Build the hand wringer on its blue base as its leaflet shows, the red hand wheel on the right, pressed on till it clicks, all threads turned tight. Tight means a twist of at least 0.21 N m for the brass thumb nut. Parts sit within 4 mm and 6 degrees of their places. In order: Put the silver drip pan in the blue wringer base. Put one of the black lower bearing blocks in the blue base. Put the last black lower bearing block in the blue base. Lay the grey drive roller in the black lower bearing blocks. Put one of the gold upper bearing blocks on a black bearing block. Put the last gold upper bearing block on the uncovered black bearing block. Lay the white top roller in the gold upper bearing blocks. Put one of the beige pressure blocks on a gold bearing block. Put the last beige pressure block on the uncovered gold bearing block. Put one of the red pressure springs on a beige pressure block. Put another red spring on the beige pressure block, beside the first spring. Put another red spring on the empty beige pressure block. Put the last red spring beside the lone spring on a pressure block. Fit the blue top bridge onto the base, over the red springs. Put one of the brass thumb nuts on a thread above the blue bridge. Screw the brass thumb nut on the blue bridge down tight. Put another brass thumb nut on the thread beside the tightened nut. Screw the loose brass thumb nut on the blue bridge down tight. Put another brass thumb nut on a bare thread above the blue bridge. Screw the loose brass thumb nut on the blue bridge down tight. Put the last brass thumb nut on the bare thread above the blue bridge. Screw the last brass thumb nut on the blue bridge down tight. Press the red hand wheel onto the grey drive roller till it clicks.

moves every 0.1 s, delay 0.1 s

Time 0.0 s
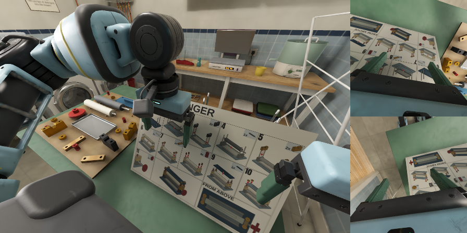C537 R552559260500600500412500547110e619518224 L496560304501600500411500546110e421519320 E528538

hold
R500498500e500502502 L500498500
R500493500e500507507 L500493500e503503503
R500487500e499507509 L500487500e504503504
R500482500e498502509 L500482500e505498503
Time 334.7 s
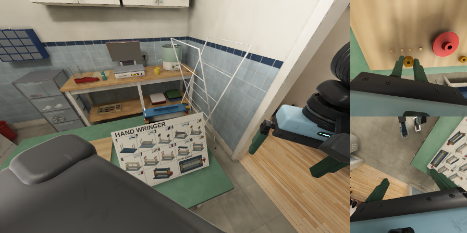C539 R564564285500600500411500546110e622543248 L308632305500600501503501400026e361551255 E527540

B531475544
B524480535
B516486524
B508494512
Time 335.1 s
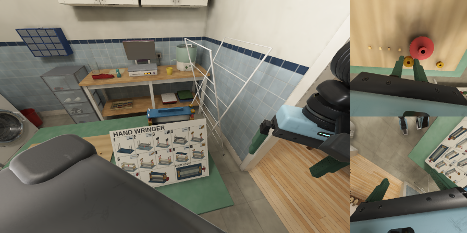C539 R564564285500600500411500546110e621543246 L308632305500600501503501400026e359551255 E527540

L498501499
hold
hold
hold
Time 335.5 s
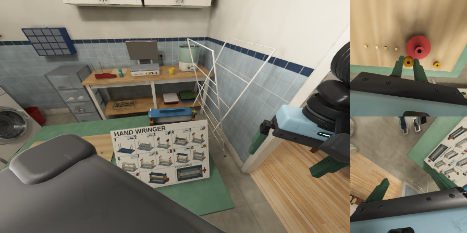C539 R564564285500600500411500546110e623543248 L308632305500600501503501400026e362551255 E527540

hold
hold
hold
L508497506500501500500
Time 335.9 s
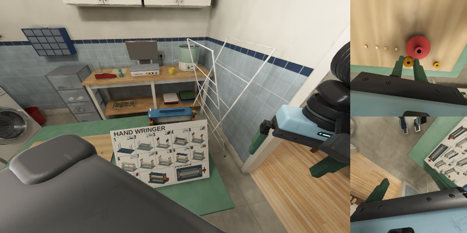C539 R564564285500600500411500546110e622543248 L308632305500600501503501400026e361551255 E527540

L518494512
L530491520
L538491525
L542491529e501490499
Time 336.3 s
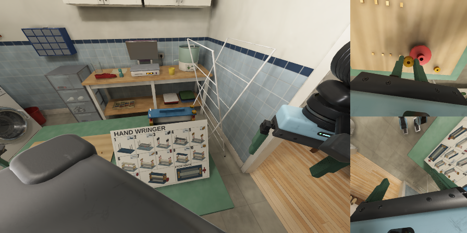C539 R564564285500600500411500546110e622543248 L317629312500600501502501400026e361547253 E527540

L543492530
L544492530
L545492530500499500500
L545492530e501497513
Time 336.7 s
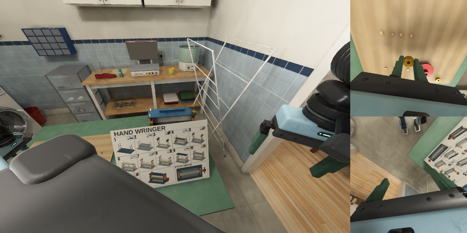C539 R564564285500600500411500546110e622543248 L339625326500600501503501400026e361542256 E527540

L544492530e501501516
L544492531500499500500e502501519
L544492530e502502522
L544492530500499500500e503504522
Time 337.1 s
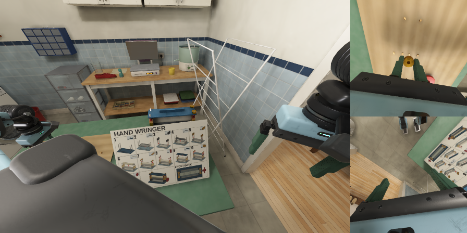C539 R564564285500600500411500546110e622543248 L356622337499600500504500400026e362542262 E527540

L545492530
L545493529
L545492530500499500500
L545492529
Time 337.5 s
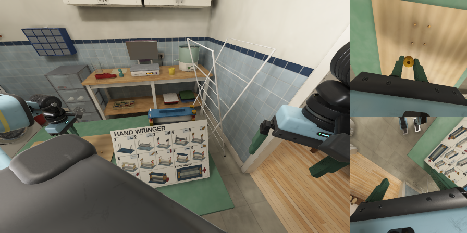C539 R564564285500600500411500546110e622544248 L375619349500600500505500400026e364544273 E527540

L545492529
L545492529501499500500
L545492528
L546492528500499500500
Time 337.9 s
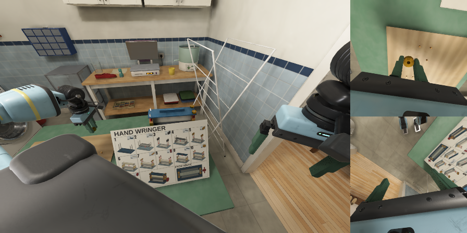C539 R564564285500600500411500546110e622543248 L395616362500600501507501400026e368547287 E527540

L546492528
L546492529500499500500
L546491528
L546491528501499500500e530504535
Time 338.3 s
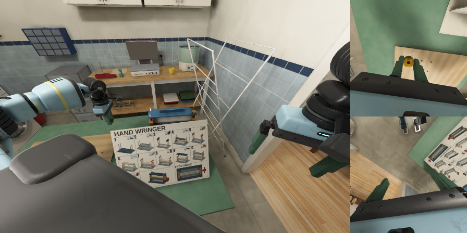C539 R564564285500600500411500546110e622543248 L415612374500600500508500400026e378551303 E527540

L546492527e532501533
L546492528501499500500
L546492527500499500500
L546492527500499500500
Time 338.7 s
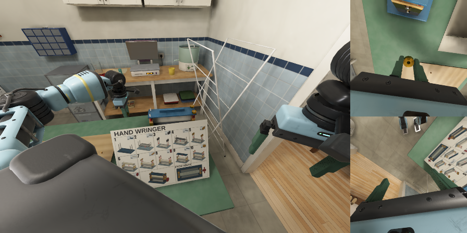C539 R564564285500600500411500546110e622543248 L434609385500600500509500400026e391552317 E527540

L546492528
L543493526501499501500
L539494523
L529496517501499500500
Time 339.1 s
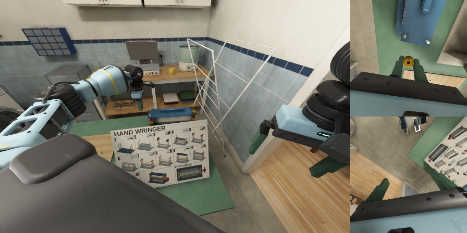C539 R564564285500600500411500546110e622543247 L454606396500600500511500401026e411553329 E527540

L519498511
L509499506
hold
hold
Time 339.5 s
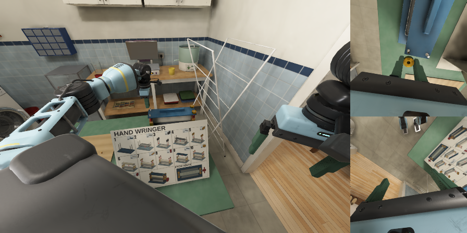C539 R564564285500600500411500546110e622543248 L461605400500600500511500401026e422552333 E527540

hold
hold
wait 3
L505503502
L509506503
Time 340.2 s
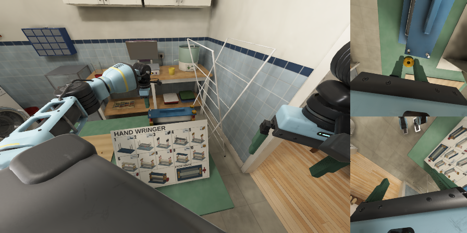C539 R564564285500600500411500546110e622543248 L461605400500600500511500401026e422552333 E527540

L510507503
L506506502500500501500
hold
L501501500500500500500
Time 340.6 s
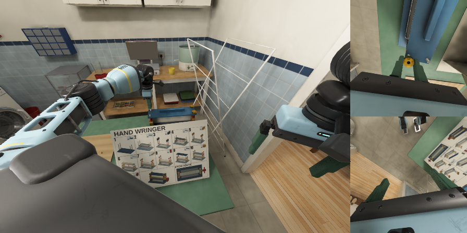C539 R564564285500600500411500546110e622543247 L464607401500600500512500401026e426553334 E527540

L500500500
hold
L500501500
L500503500
L500505500
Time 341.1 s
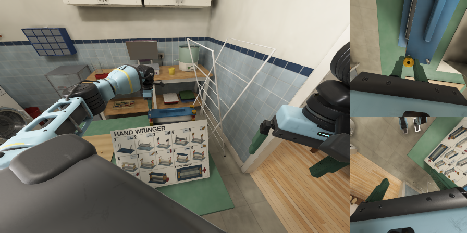C539 R564564285500600500411500546110e622543248 L464608402500600500512500401026e426553334 E527540

L500506500
L500506500
L500506500
L500506501
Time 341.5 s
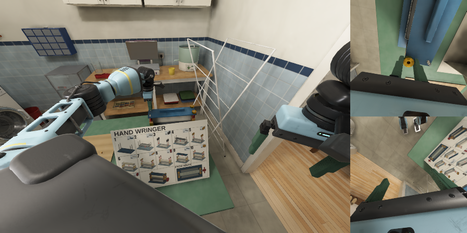C539 R564564285500600500411500546110e622543248 L464610402500600500512500401026e426554334 E527540

hold
hold
hold
L500500501500522499500
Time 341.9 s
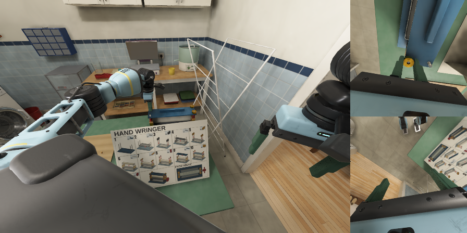C539 R564564285500600500411500546110e622543248 L464612402500600500512500401025e427555334 E527540

L500500501500543499500
L500500501499552499500
L500500501499553499500
L500500501499553500500
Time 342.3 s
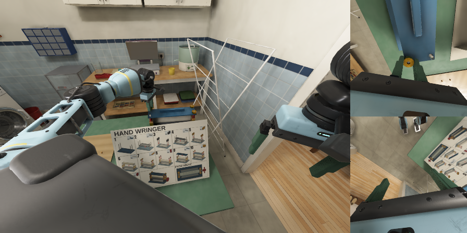C539 R564564285500600500411500546110e622543248 L464612402500600500463500407025e426555334 E527540

L500500502499553500500
L500500502498553500500
L500500502499553500500
L500500502499553500500
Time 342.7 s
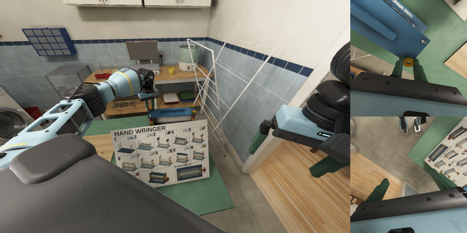C539 R564564285500600500411500546110e622543248 L464612402500600500409500460025e426555334 E527540

L500500502499545500510
L501500502500510500500
L501501501500471500500
L501500500501452500500
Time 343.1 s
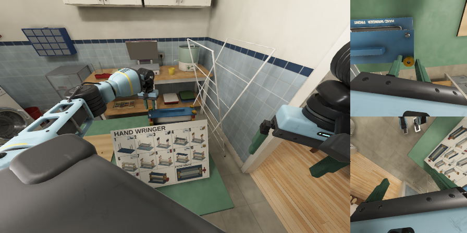C539 R564564285500600500411500546110e622543248 L464612402500600500401500510035e427555334 E527540

L500500500501448500500
L500500500501447500500
L500500500501448501500e499497500
L500500500501448501500
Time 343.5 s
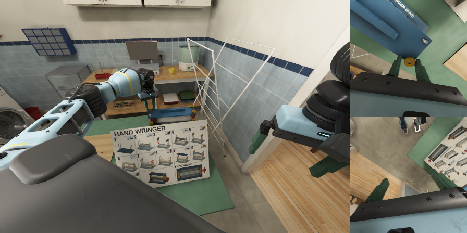C539 R564564285500600500411500546110e622544248 L464612402501600500426500433035e427555334 E527540

L500500500501448500500
L500499500501448500500
L500500500501447500500
L500500500501447500500
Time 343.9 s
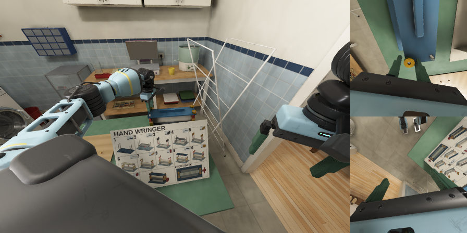C539 R564564285500600500411500546110e622543248 L464612402500600500484500401035e426555334 E527540

L500500500501448500500
L500500500501448501500
L500500500501448501500
L500500500501447501500
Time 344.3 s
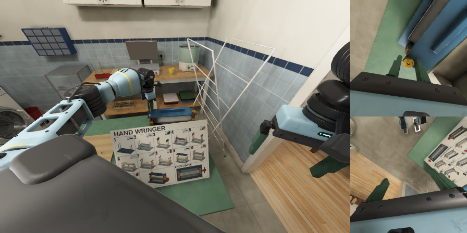C539 R564564285500600500411500546110e622543248 L464612402500600500558500418035e427555334 E527540

L499500500501447500500
L500501500502448500500
L500500500501448501500
L500500500501448500500
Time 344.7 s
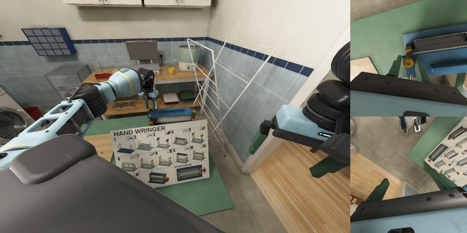C539 R564564285500600500411500546110e622543247 L464612402500600500599500483035e426556334 E527540

L500500500501447500500
L500500500501448501500
L500500500501448501500
L501500500501448500500
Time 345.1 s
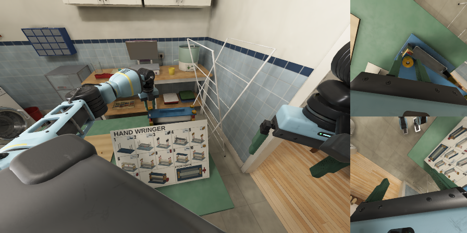C539 R564564285500600500411500546110e622543248 L464612402499600500582501557035e427556334 E527540

L500500500501447500500e499497500
L500500500501447500500
L500499500501448500500
L500500499501448500500
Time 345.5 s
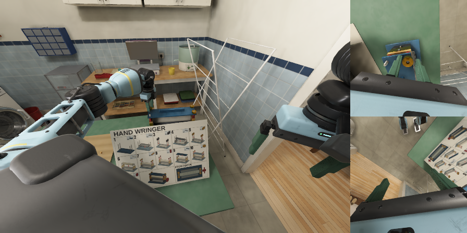C539 R564564285500600500411500546110e622543247 L464612402500600500519501598035e427555334 E527540

L500500499501455501484
L500500500500491501500
L500500500499530500500
L500500501499549499500
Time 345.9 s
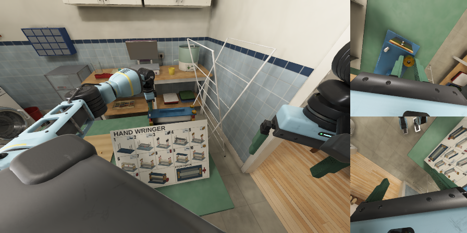C539 R564564285500600500411500546110e622543247 L464612401499600499468500595027e427556334 E527540

L500500501499552499500
L500500501499552500500
L500500502499553500490
L500500502499553500500
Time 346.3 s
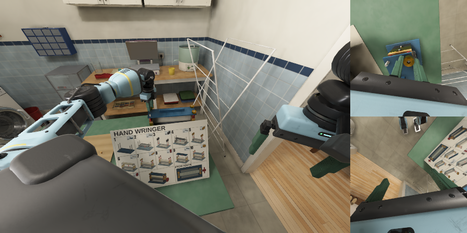C539 R564564285500600500411500546110e622543248 L464612401500600500540500592027e426556334 E527540

L500500502499553500500
L500500502499553500500
L500500503499553500500
L501500503499553500500
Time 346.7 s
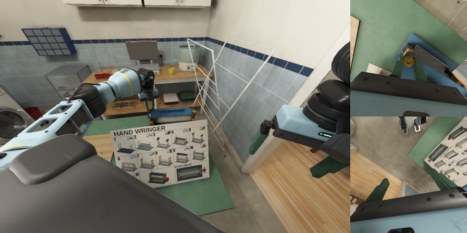C539 R564564285500600500411500546110e622543248 L464612401500600500593500537027e426556334 E527540

L501500503499553500500
L501500503500553500500
L502500503500552499500
L502500503500553499500
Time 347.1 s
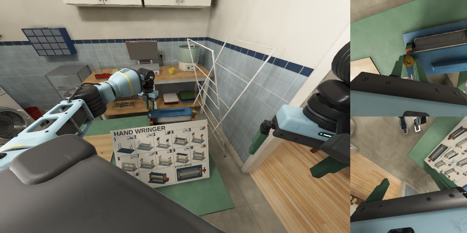C539 R564564285500600500411500546110e622543248 L464612401499600500592501461027e426555334 E527540

L502500503499553499500
L502500502499553499500
L503500502499553499500
L503500502499553499500
